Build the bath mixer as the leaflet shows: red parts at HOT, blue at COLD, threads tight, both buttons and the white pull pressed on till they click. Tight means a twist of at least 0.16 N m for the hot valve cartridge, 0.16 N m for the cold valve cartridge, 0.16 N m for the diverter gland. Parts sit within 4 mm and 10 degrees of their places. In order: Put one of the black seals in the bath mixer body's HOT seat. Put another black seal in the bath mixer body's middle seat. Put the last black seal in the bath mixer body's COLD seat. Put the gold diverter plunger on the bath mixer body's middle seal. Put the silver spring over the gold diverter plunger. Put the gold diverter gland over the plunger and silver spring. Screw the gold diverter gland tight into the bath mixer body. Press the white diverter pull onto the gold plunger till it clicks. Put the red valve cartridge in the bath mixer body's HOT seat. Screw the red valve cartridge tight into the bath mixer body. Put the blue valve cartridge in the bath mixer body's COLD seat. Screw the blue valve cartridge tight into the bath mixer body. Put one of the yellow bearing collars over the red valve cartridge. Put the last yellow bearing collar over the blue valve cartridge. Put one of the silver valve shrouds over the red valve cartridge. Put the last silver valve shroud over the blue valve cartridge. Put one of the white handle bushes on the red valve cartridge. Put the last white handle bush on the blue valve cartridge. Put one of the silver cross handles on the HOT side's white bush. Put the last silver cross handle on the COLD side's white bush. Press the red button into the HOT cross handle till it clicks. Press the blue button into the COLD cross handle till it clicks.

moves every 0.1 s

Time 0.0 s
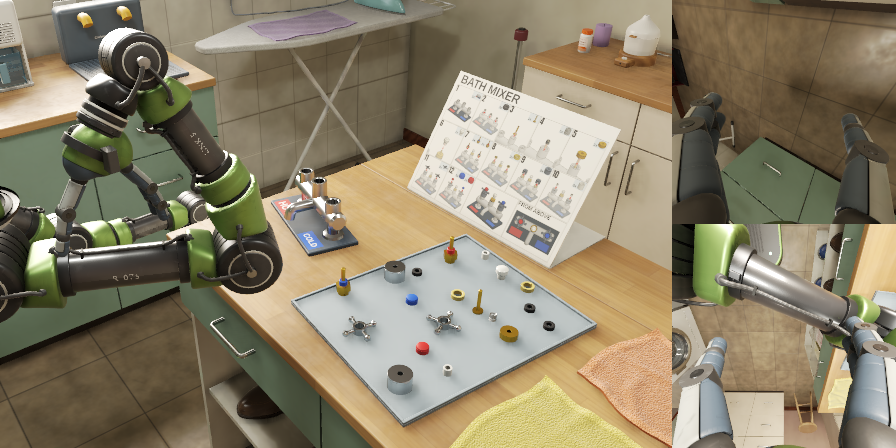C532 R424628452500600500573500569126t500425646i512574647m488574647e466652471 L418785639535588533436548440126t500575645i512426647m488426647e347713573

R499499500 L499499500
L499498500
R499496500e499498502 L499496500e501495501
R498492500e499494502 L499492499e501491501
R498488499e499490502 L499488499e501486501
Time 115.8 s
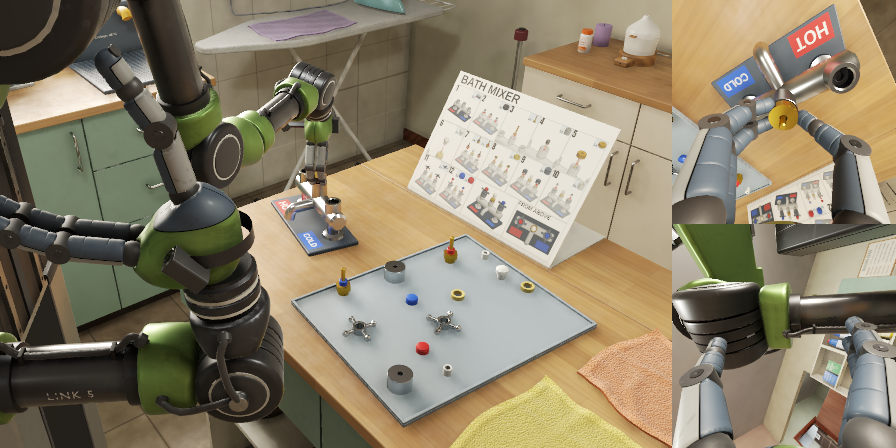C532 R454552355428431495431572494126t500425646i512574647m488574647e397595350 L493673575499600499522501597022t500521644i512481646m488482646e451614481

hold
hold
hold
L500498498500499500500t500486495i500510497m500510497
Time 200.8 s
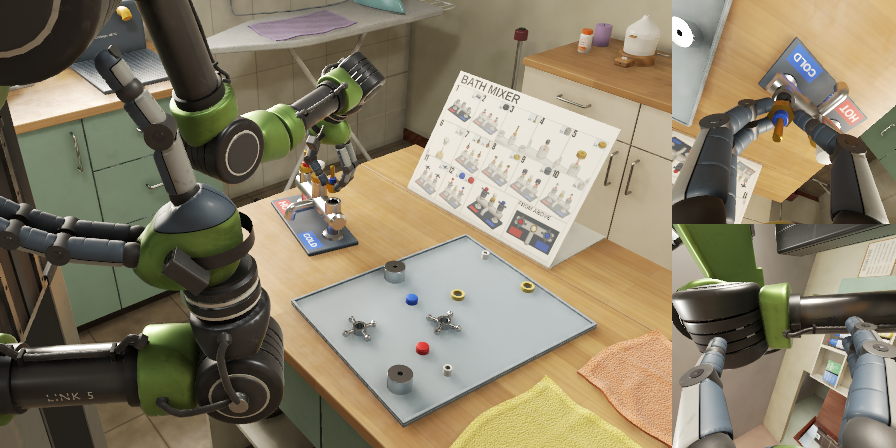C532 R454552355428431495431572494126t500425646i512574647m488574647e397595350 L500668558505600498413505548019t500518645i512481647m488483646e459612484

L499499499
hold
hold
L498498498
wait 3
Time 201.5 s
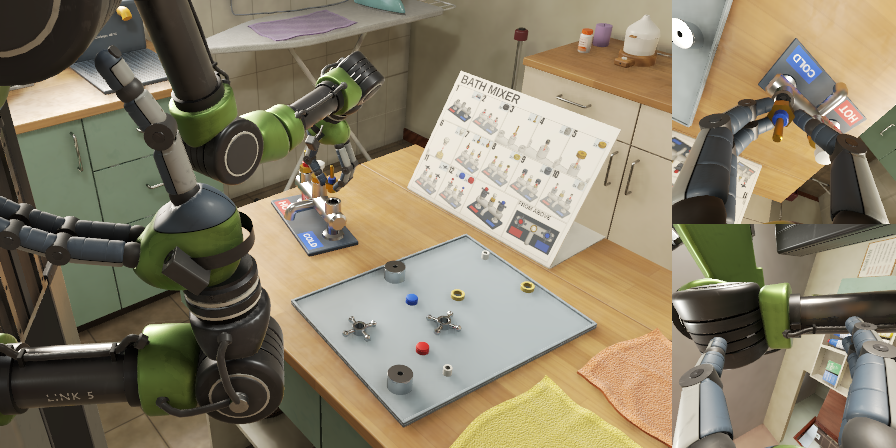C532 R454552355428431495431572494126t500425646i512574647m488574647e397595350 L500667558505600498413505548019t500518645i512481647m488483646e458612484

hold
L500506501500500499500
L501512502
L501516501499500499500
L501515500
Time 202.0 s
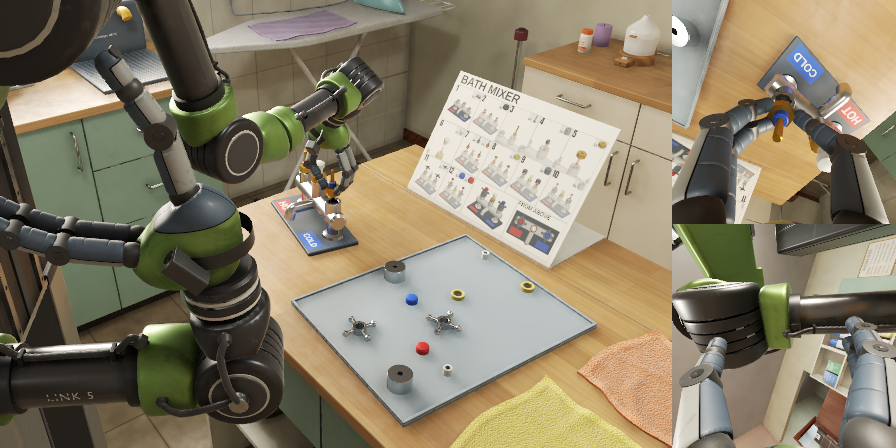C532 R454552355428431495431572494126t500425646i512574647m488574647e397595350 L500671559506600497413506548019t500518645i512481647m488483646e459612484

L500512500
L500509500
hold
Lt500491497i500512496m500506498
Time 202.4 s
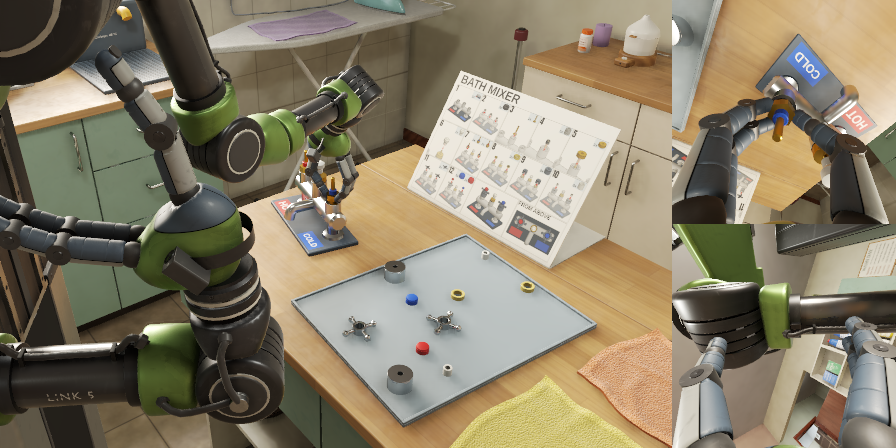C532 R454552355428431495431572494126t500425646i512574647m488574647e397595350 L500674559506600497413507548017t500517645i512481647m488484645e459612485

L499500499
hold
hold
L499500499500507500500
L500500499500518500500
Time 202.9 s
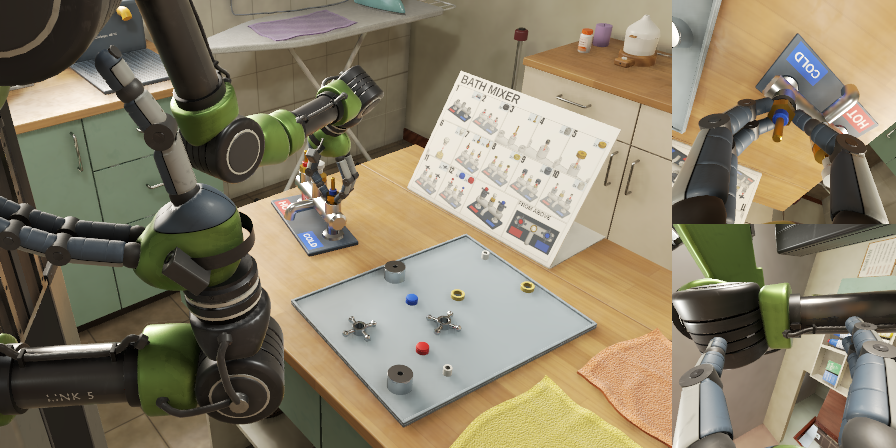C532 R454552355428431495431572494126t500425646i512574647m488574647e397595350 L500675559506600496415507551017t500517645i512481647m488484645e459612484

L501500499500538500500
L501500499500556499500
L502500499500569499500
L502500498501574499500
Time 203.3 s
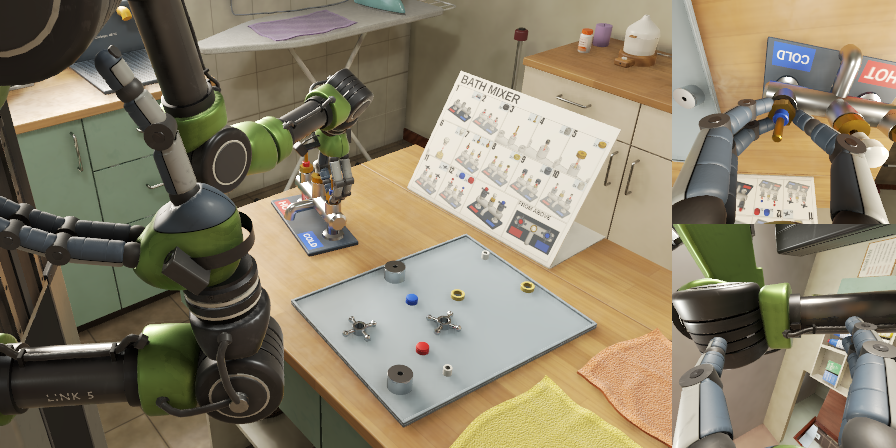C532 R454552355428431495431572494126t500425646i512574647m488574647e397595350 L501675559503600492462508592017t500517645i512481647m488484645e454614479

L501500498502573500500
L501500498502569499500
L501500498502551499500
L500500499501529499500
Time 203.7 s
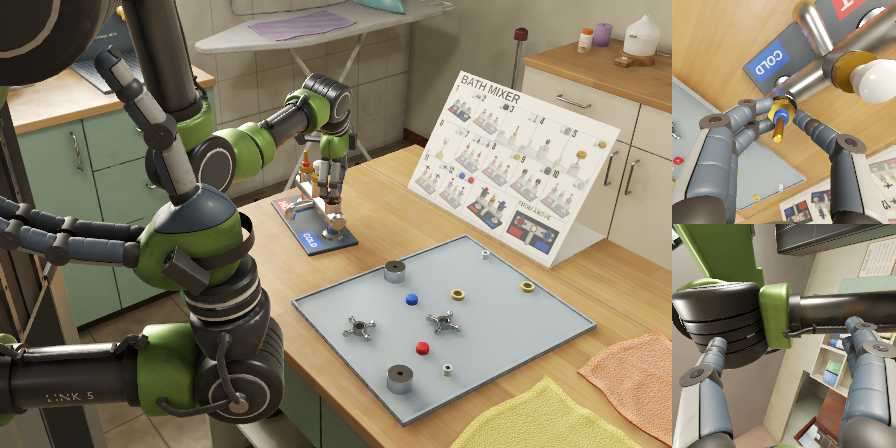C532 R454552355428431495431572494126t500425646i512574647m488574647e397595350 L502675558497600494534507594017t500517645i512481647m488485645e449615474

hold
Li500512495m500504499
hold
Lt500492498i500511497m500503500
L499500500500499500500t500497499i500505499m500501500
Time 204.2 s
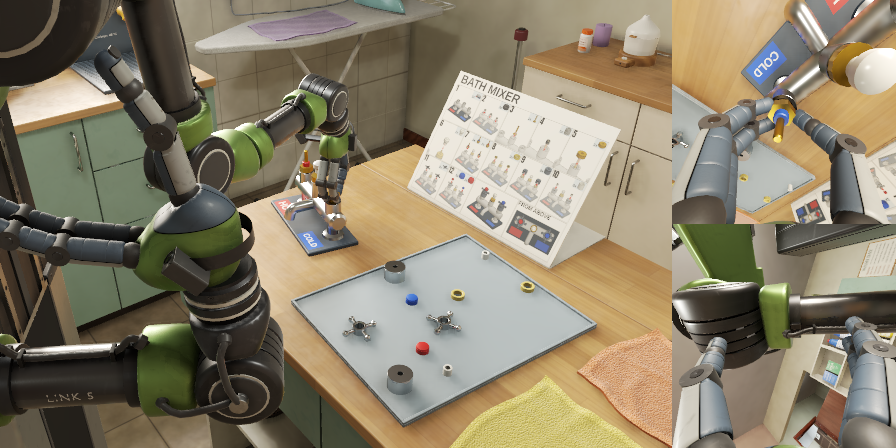C532 R454552355428431495431572494126t500425646i512574647m488574647e397595350 L502675558498600494539506592018t500517645i512481647m488484646e449615473

L499500500500497500500t500501500i500500501m500500499
L498500499502491499500t500502500i500498500m500498500
L496500498504484499500t500503500i500497500m500497500
L496501498504468499500t500504500i500496499m500496500
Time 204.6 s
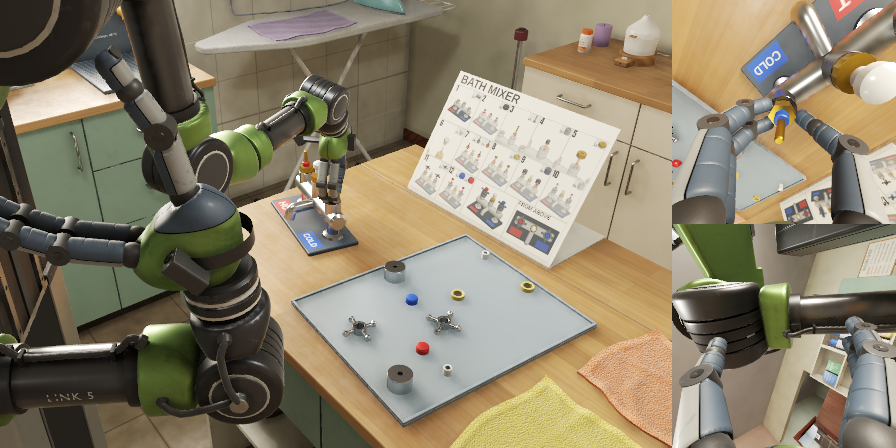C532 R454552355428431495431572494126t500425646i512574647m488574647e397595350 L501675558499600496527504596024t500521645i512478647m488482646e448615472

L496500498502451500500t500506500i500496500m500494500
L498500499501437500500t500505500
L500499500501430500500m500496501
L500499500501426500500t500501500
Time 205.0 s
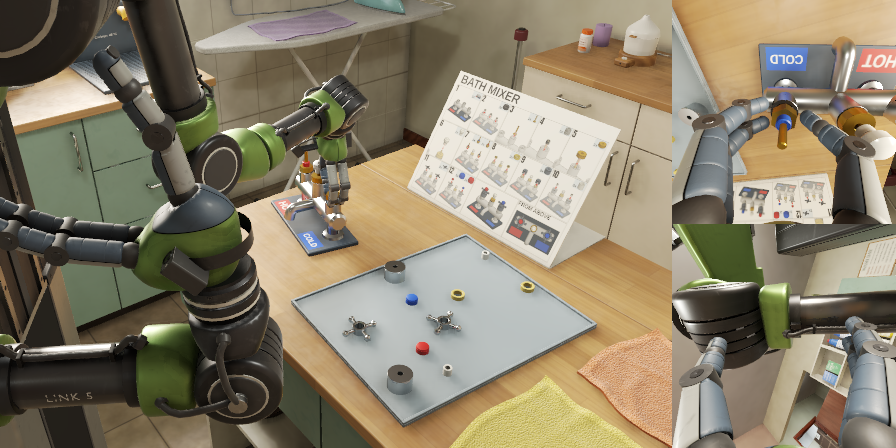C532 R454552355428431495431572494126t500425646i512574647m488574647e397595350 L500675557502600497457503590034t500527645i512475647m488476646e451615475

L500499500500425501500
L500499500499424501500m500499500
L500498500499425501500
L499498499499440501500
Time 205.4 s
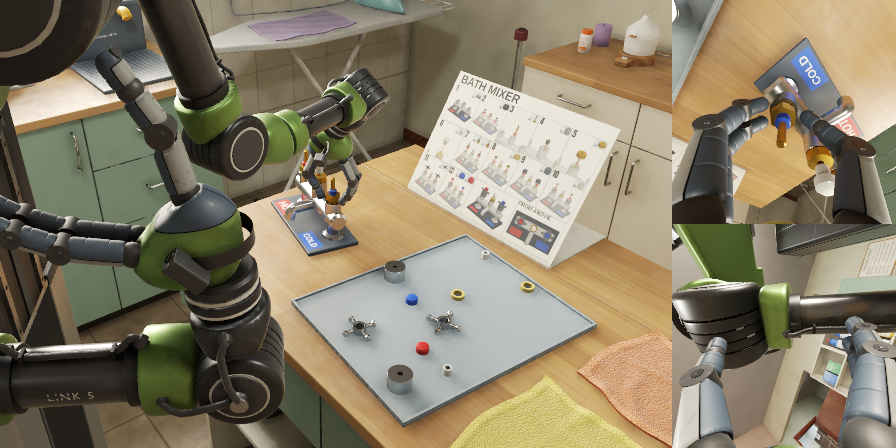C532 R454552355428431495431572494126t500425646i512574647m488574647e397595350 L500675558503600500403503524034t500527645i512475647m488475646e460612485

L499498499499464501500
hold
hold
hold
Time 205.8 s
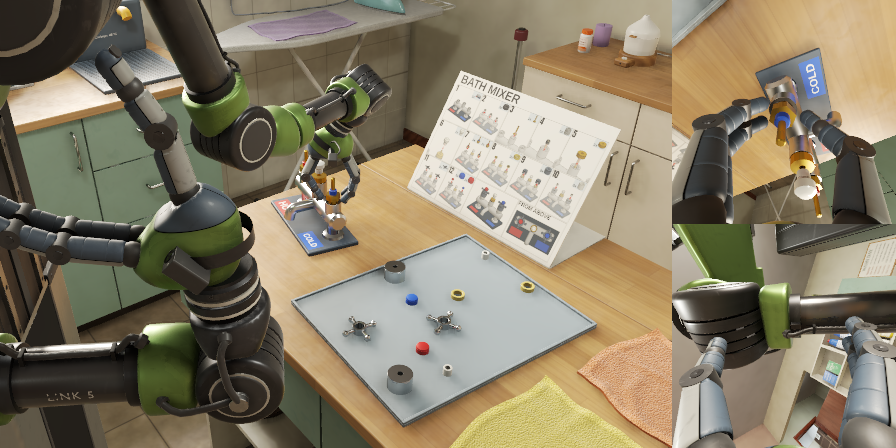C532 R454552355428431495431572494126t500425646i512574647m488574647e397595350 L500675558503600500400503503034t500527645i512475647m488475646e463610490

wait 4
L500499499
hold
hold
L500500499500501500500t500495500i500506500m500505500
L500500499500502500500t500489500m500510500
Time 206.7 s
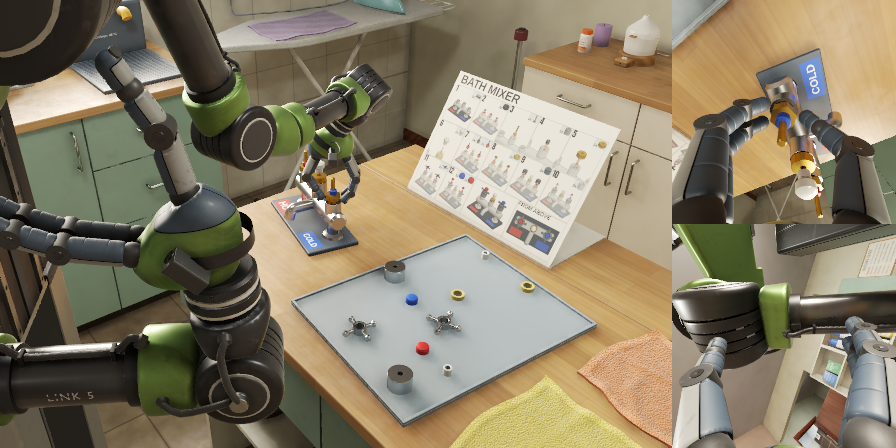C532 R454552355428431495431572494126t500425646i512574647m488574647e397595350 L501675558503600500400503504029t500524645i512478647m488477646e463610490

L500500499500504500500i500506499m500506500
L499499499500506500500t500495500i500506500m500505500
L500499499500510500500t500496498i500503499m500502499
L500499500500517500500t500488495i500509497m500509497
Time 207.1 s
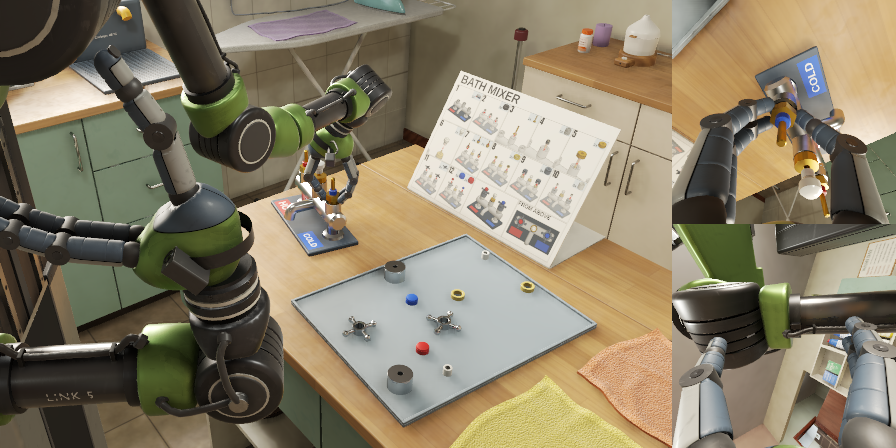C532 R454552355428431495431572494126t500425646i512574647m488574647e397595350 L500675558502600499401503512021t500519646i512481647m488482647e463610489

L500499499500535499500t500482492i500514495m500514495
L500499499501555499500t500481492i500514495m500514495
L500499499501569499500t500481492i500515494
L500499498501574500500
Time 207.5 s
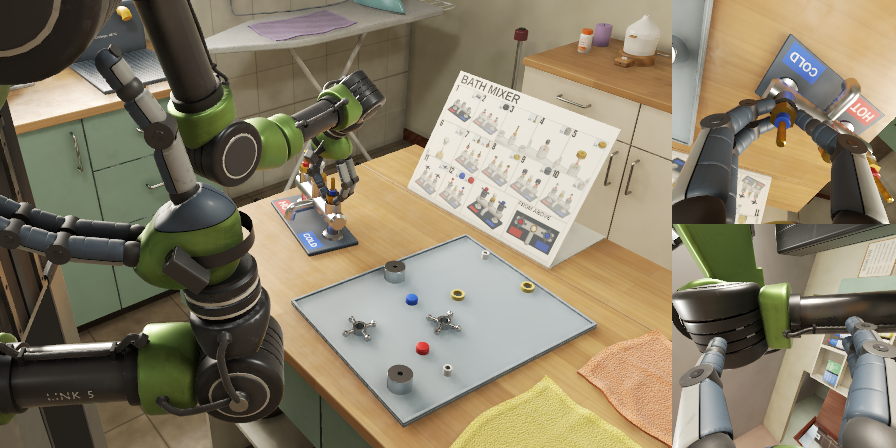C532 R454552355428431495431572494126t500425646i512574647m488574647e397595350 L501675558503600497426504568018t500518645i512482646m488484646e458613482

L500498498501575500500
L500498498501575500500i500514495
L500498498501573500500
L500498498502569499500
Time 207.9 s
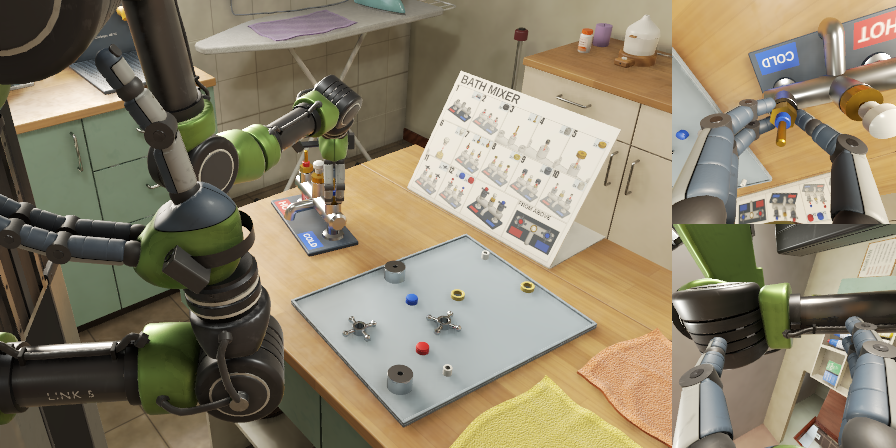C532 R454552355428431495431572494126t500425646i512574647m488574647e397595350 L501675558499600496504504600018t500518645i512482646m488485646e450615474

L499498498502551499500
L499498498502529498500
L499498498501511499500
hold
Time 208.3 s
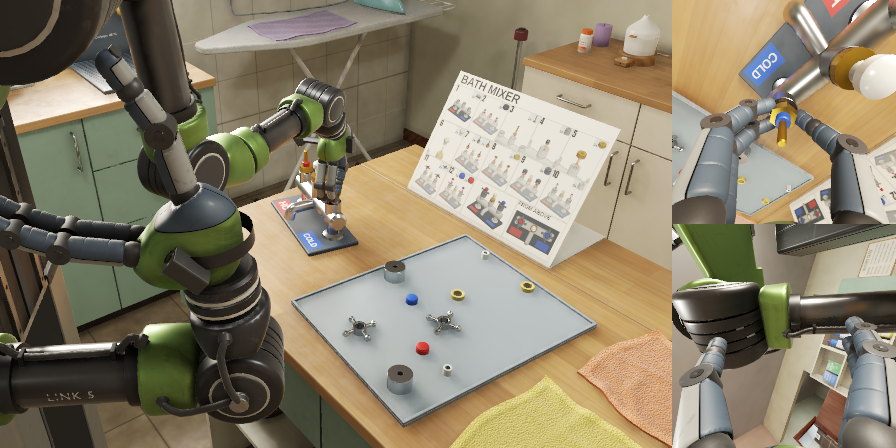C532 R454552355428431495431572494126t500425646i512574647m488574647e397595350 L501675558499600498539502592018t500518645i512482646m488485646e447615471

hold
L499498498500499500500t500483493i500513495m500510496
L499498498500496500500t500492497i500506498m500505498
L499498499500490500500t500501500i500499500m500499500
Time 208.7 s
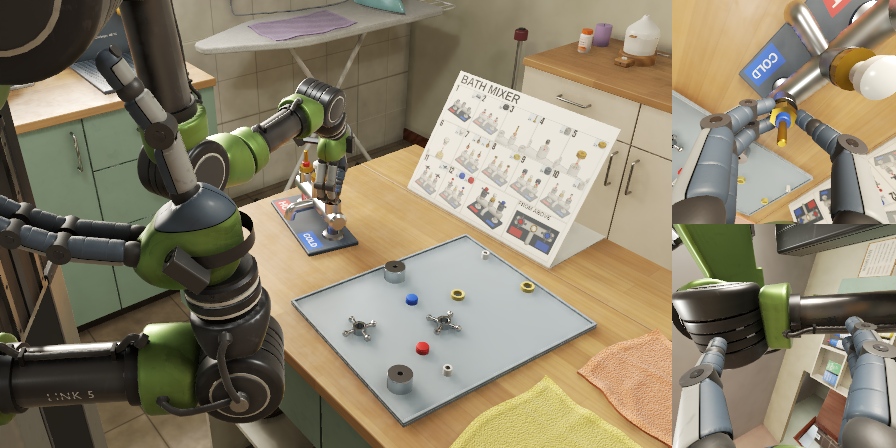C532 R454552355428431495431572494126t500425646i512574647m488574647e397595350 L501675558499600498537502593019t500519645i512482646m488484646e447615471

L499498499500481500500t500502500i500498500m500498500
L498498499500464500500t500502500i500497500m500497500
L498499499500448500500t500503500i500496500m500496500
L499500499500435500500t500504500i500495500m500494500
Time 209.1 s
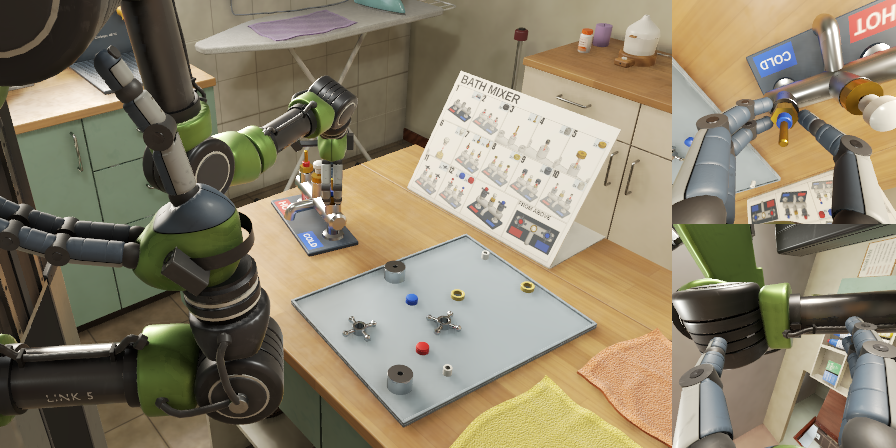C532 R454552355428431495431572494126t500425646i512574647m488574647e397595350 L500675557500600497493503600027t500524646i512478647m488480646e449615472

L499500500500429500500t500504500i500496500m500495500
L500499500500426500500t500503500m500496500
L500499500500425500500t500501500
L500498500500424501500
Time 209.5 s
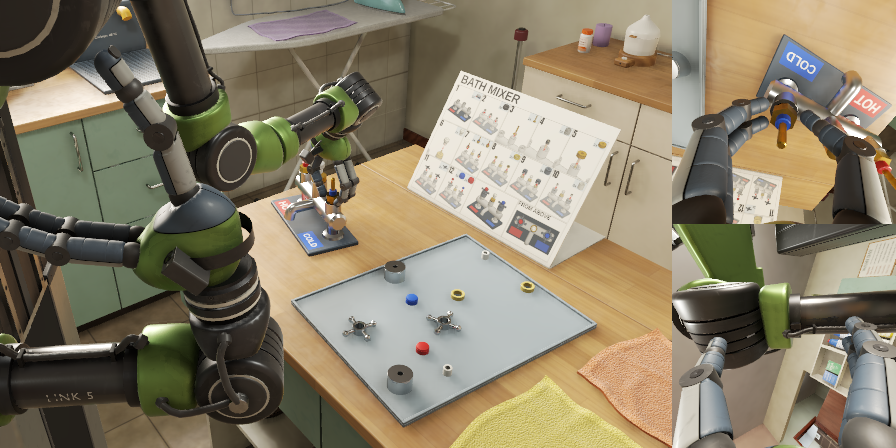C532 R454552355428431495431572494126t500425646i512574647m488574647e397595350 L500675557504600499420504560034t500527646i512475647m488476646e456613480

L500498500499426501500t500499500
L499498500499445501500
L499499499499469501500
hold
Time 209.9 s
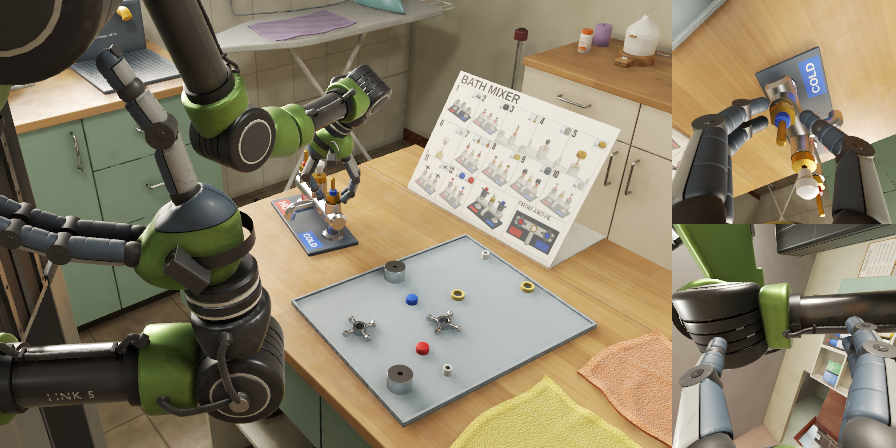C532 R455552355428431495431572494126t500425646i512574647m488574647e397595350 L500675558503600501400503504034t500526645i512475647m488475646e463610489

hold
hold
L499499499500501500500t500497500i500502500m500502500
L500499499500502500500t500489500i500510500m500510500
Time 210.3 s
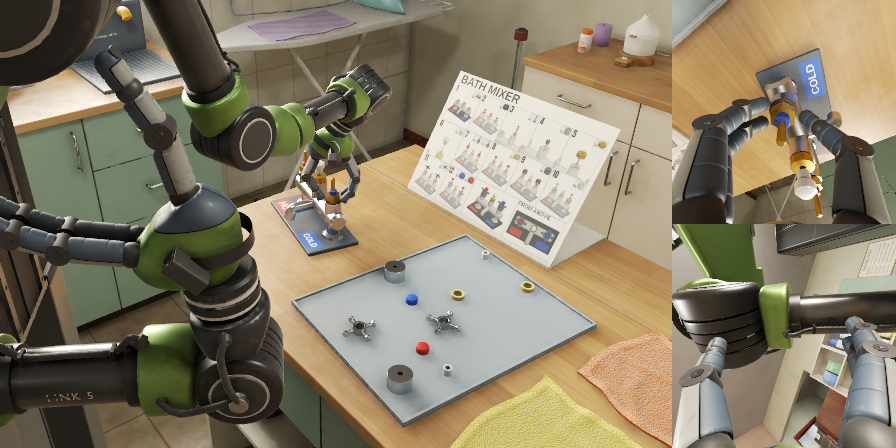C532 R454552355428431495431572494126t500425646i512574647m488574647e397595350 L500675558503600500400502504031t500524646i512476647m488476646e463610490

L500499499500504500500t500494498i500505499m500504499
L500499499500506500500t500498500i500502500m500501500
L499499499500510500500t500498500i500501500m500501500
L499499499500517499500t500488497i500509498m500509498
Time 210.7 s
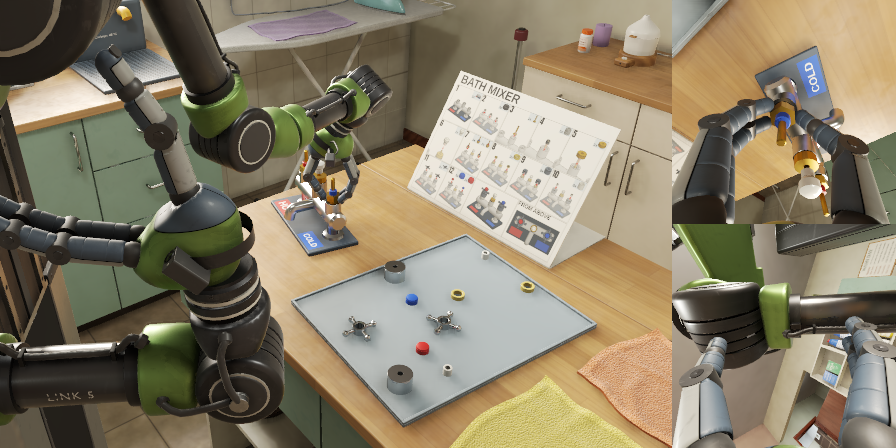C532 R454552355428431495431572494126t500425646i512574647m488574647e397595350 L500675558502600500401502512022t500520645i512481646m488480646e463610489

L500499499500535499500t500479491i500516494m500516495
L501499500500555499500t500476488i500518493m500519493
L501499499501569500500t500478489i500515494m500517493
L501499499501574500500m500517494
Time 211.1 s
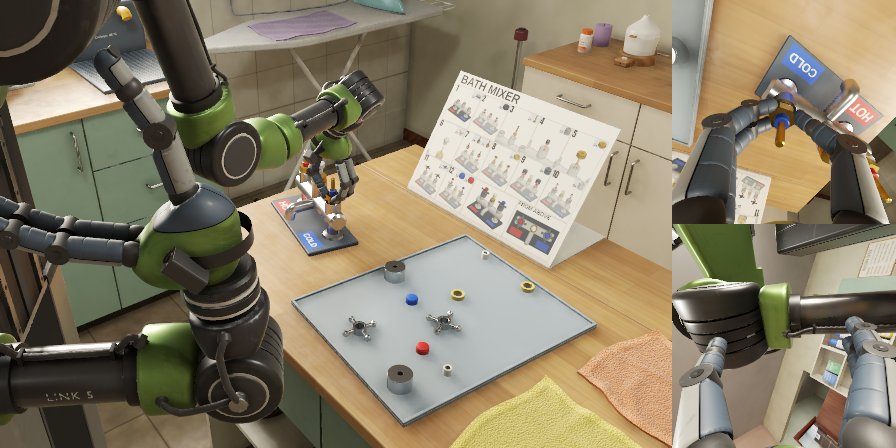C532 R454552355428431495431572494126t500425646i512574647m488574647e397595350 L500675558503600497426504568017t500517644i512485645m488482646e458613482

L501499498501575500500t500479491i500514495
L501499498501575500500i500513495
L501498497501572499500t500480491m500516494
L501498497501569499500
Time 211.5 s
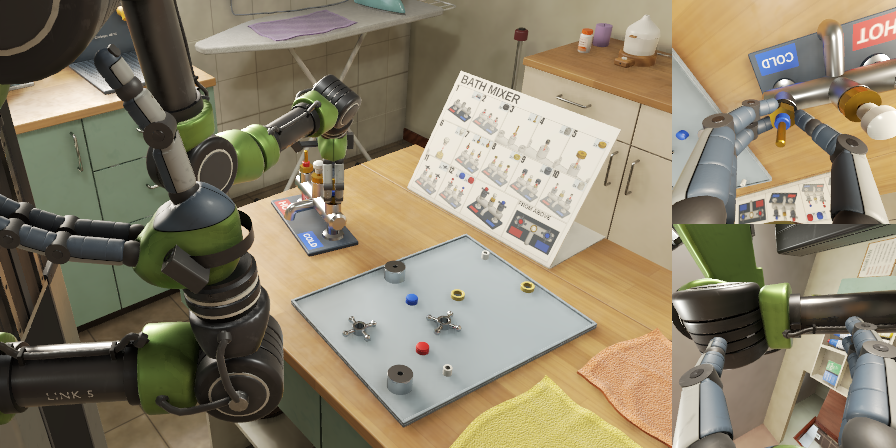C532 R454552355428431495431572494126t500425646i512574647m488574647e397595350 L500675558500600496504504600017t500518645i512486645m488483646e450615474

L500498497502551499500i500511496m500515495
L500498498502530499500
hold
Lt500480492
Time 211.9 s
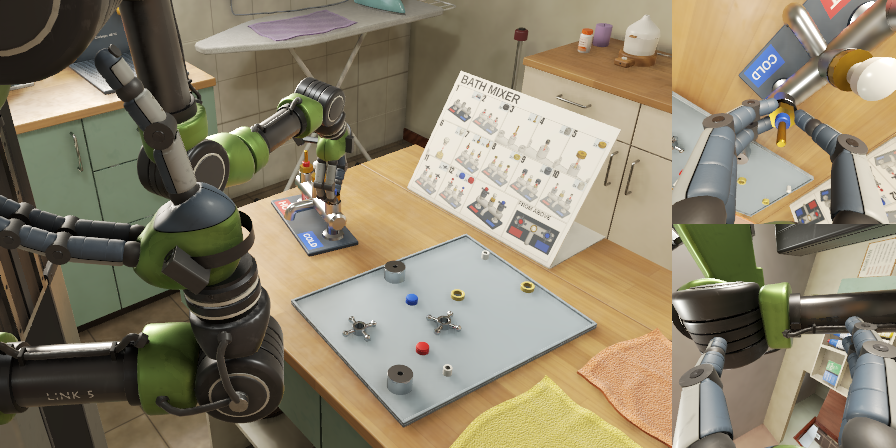C532 R454552355428431495431572494126t500425646i512574647m488574647e397595350 L501675558499600498539502592017t500518645i512485646m488483646e447615471

hold
L500499499500500500500t500481492m500514494
Lt500480492
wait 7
L500499498500499500500t500488496i500507498m500509497
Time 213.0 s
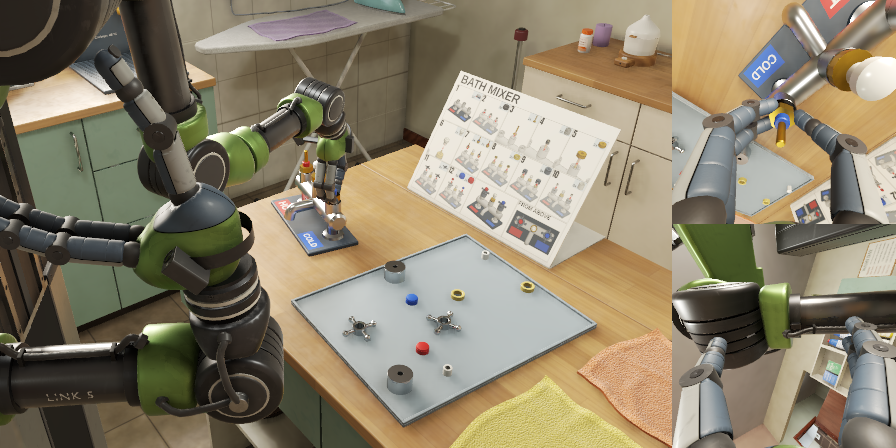C532 R454552355428431495431572494126t500425646i512574647m488574647e397595350 L501675558499600498539502592017t500518645i512485646m488482646e447615471

L500498497500496499500t500498500i500501500m500502500
L500498497500490499500t500501500i500499500m500499500
L500498497500481499500t500502500i500498500m500498500
L500499498499464500500t500502499i500496500m500496500
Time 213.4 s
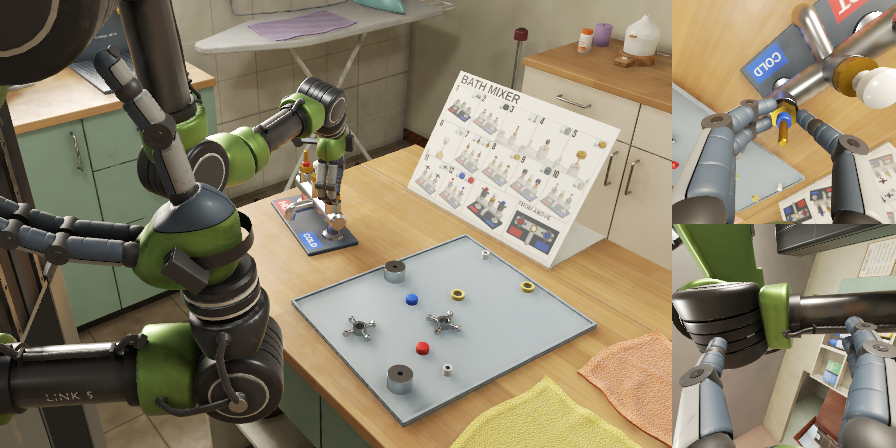C532 R454552355428431495431572494126t500425646i512574647m488574647e397595350 L500675558500600498525502597023t500521646i512483646m488480646e447615471

L500499499499448500500t500504499i500493500m500494500
L500499499500435501500t500504499i500492500m500496500
L499499500500429501500t500504500
L499499500501426501500i500497500m500499500
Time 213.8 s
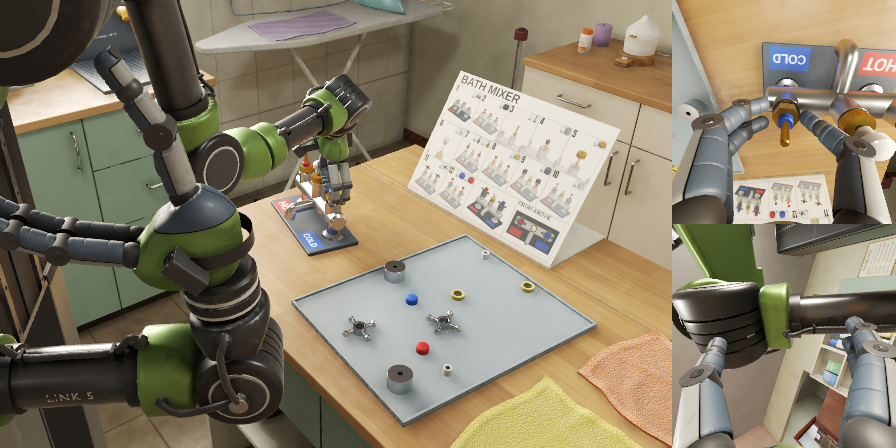C532 R454552355428431495431572494126t500425646i512574647m488574647e397595350 L500675557502600497453504588033t500526645i512475646m488476646e452614476

L499499501500425501500
L500499500500424501500t500500501
L500499500499426501500
L499498499499445501500t500499500
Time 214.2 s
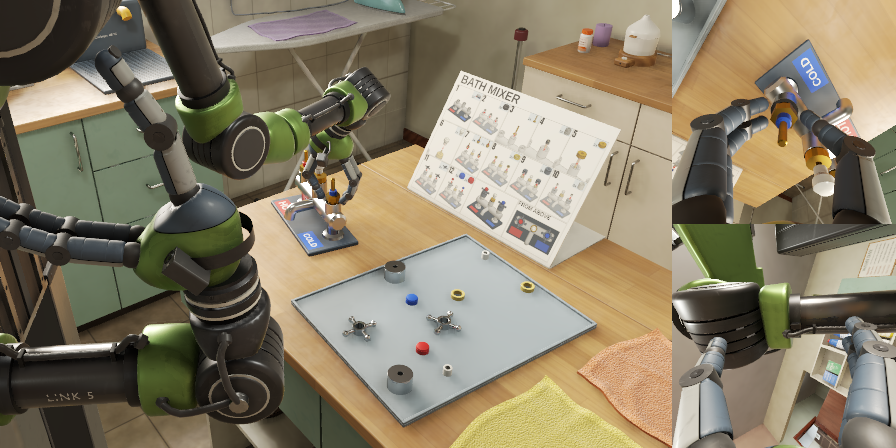C532 R454552355428431495431572494126t500425646i512574647m488574647e397595350 L501675558503600500402503520034t500527646i512475646m488475646e461611486

L499498499499469501500
hold
hold
hold
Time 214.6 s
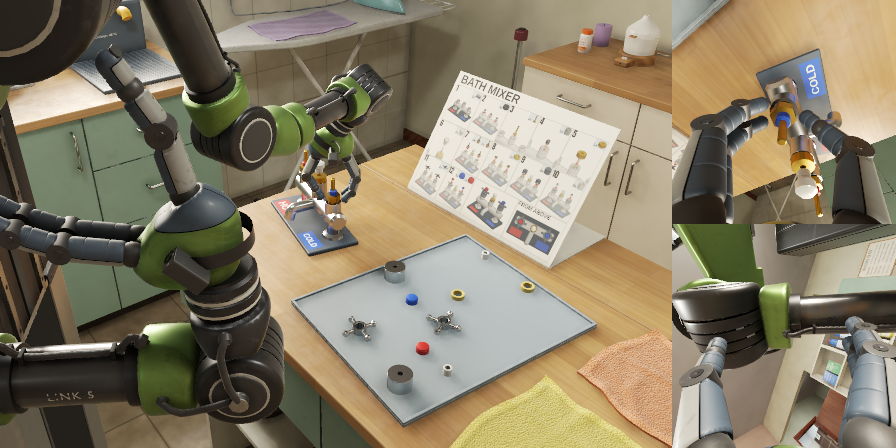C532 R454552355428431495431572494126t500425646i512574647m488574647e397595350 L500675557503600500400503503033t500526645i512475646m488475646e463610490

hold
hold
L499500499
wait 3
L499499499t500498500i500502500m500502500
L499499499500502500500t500490500i500510500m500510500
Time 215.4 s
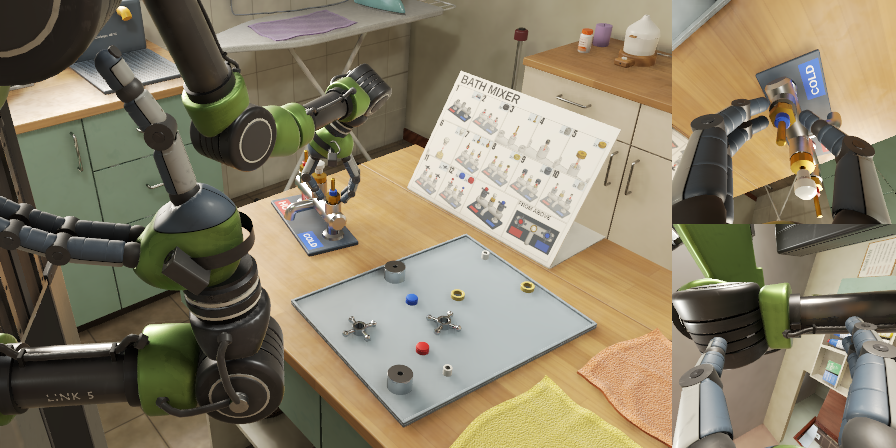C532 R454552355428431495431572494126t500425646i512574647m488574647e397595350 L500675557503600500400503504031t500525645i512476646m488476646e463610490

L499499500500504500500t500497500i500502500m500502500
L499499500500506500500t500489497i500508498m500508498
L500499500501510500500t500501500i500504500m500500501
L500499499501517500500m500499501
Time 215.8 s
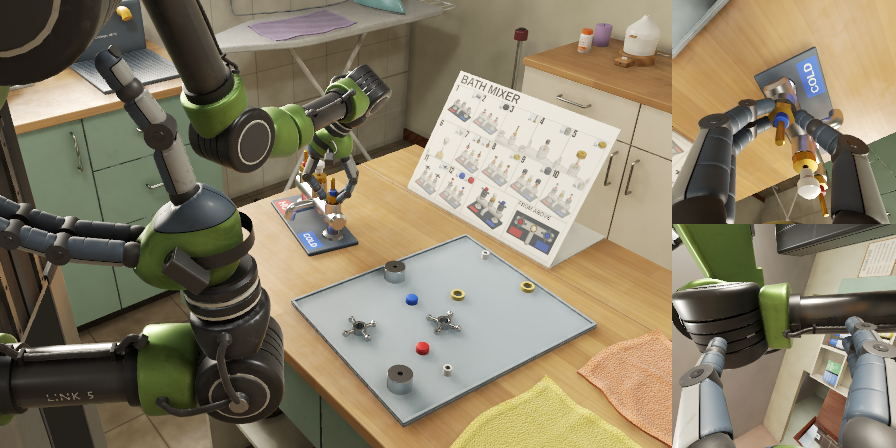C532 R454552355428431495431572494126t500425646i512574647m488574647e397595350 L500675558502600500401502512022t500521645i512482646m488480647e463610489

L500499499500535499500t500494499i500502500m500504499
L499500500500554499500t500483493i500508496m500512495
L499500500500568500500t500477490i500513495m500516494
L500499499501574500500t500477489i500514494m500515494
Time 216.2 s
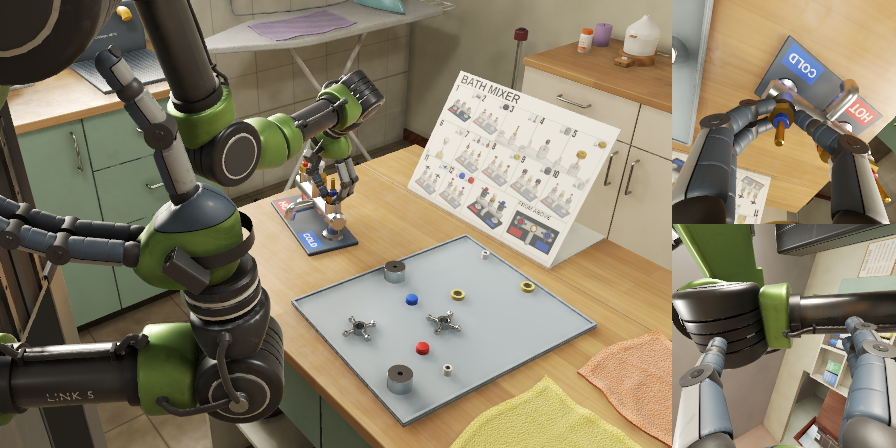C532 R454552355428431495431572494126t500425646i512574647m488574647e397595350 L500675558502600497426504567019t500518644i512483646m488482646e458613482

L500499498501576500500t500477489i500516493m500517493
L500499498501575499500
L499498498501572499500
L499498497502568499500m500516494
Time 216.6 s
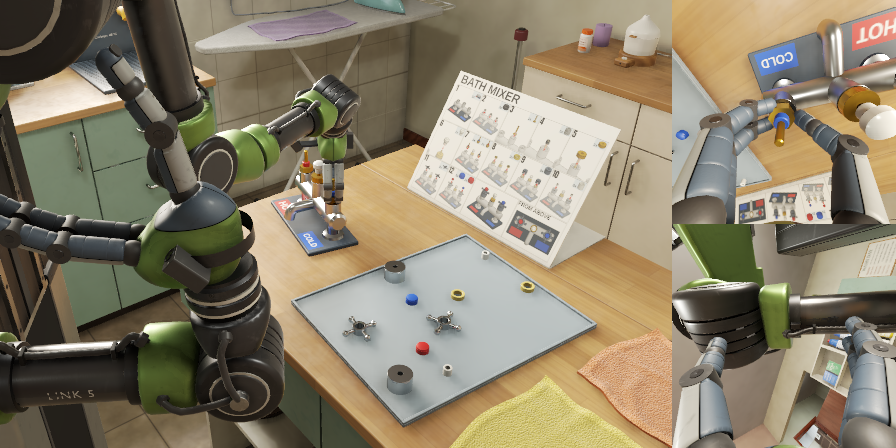C532 R454552356428431495431572494126t500425646i512574647m488574647e397595350 L500675558500600496504504600018t500518644i512483645m488483646e450615474

L499498498502551499500
L499498498502530499500
hold
hold
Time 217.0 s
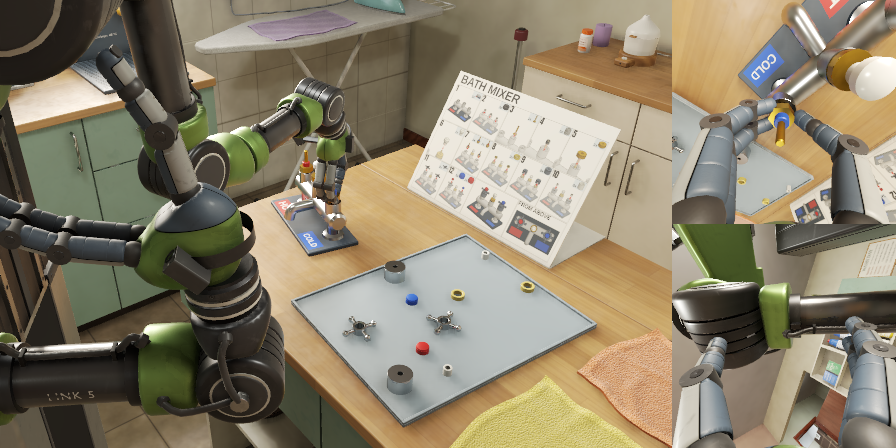C532 R455552355428431495431572494126t500425646i512574647m488574647e397595350 L501675558499600498539502592018t500518644i512483645m488483646e447615471

hold
L499499499500500500500
hold
hold
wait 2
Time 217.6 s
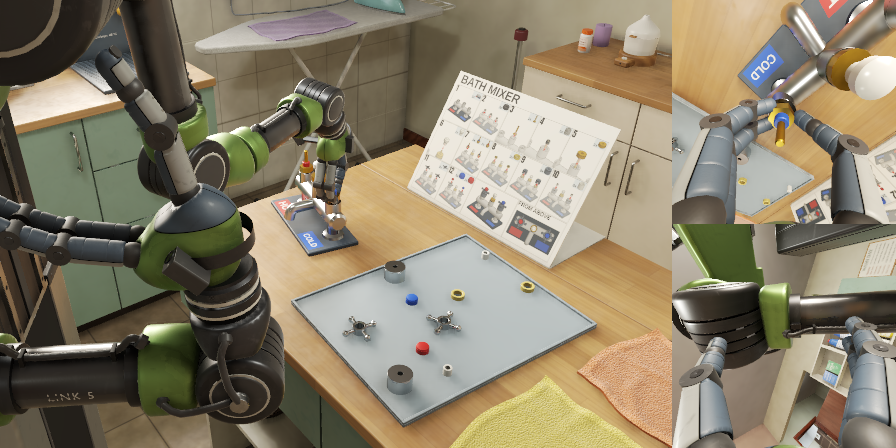C532 R454552355428431495431572494126t500425646i512574647m488574647e397595350 L501675558499600498539502592018t500518644i512483645m488483646e447615471

L498498498500498500500t500488495i500508497m500508497
L498498497499495500500t500501500i500501500m500501500
L498498498499489500500t500501500i500499500m500499500
L498498498499481499500t500502500i500497500m500497500
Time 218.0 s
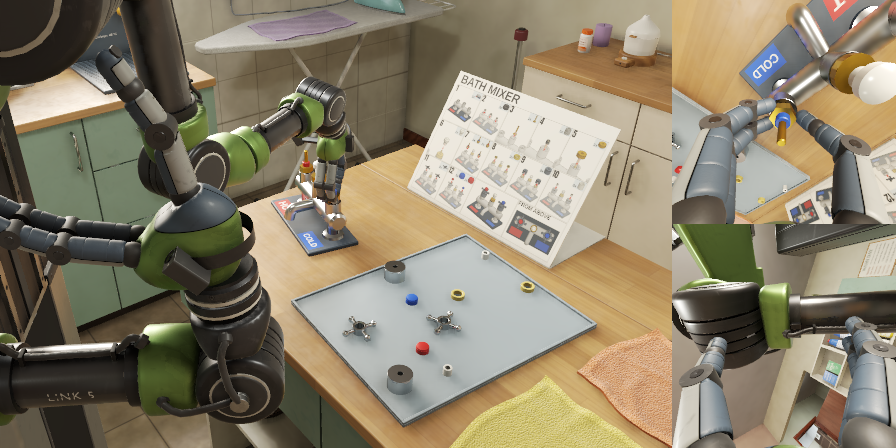C532 R454552355428431495431572494126t500425646i512574647m488574647e397595350 L500675558499600498532503595022t500522645i512482646m488481646e447615471

L498499498500464500500t500502500i500496500m500496500
L499500498500448500500i500496500
L500499499500435500500
L500499500500429500500i500498500m500498500
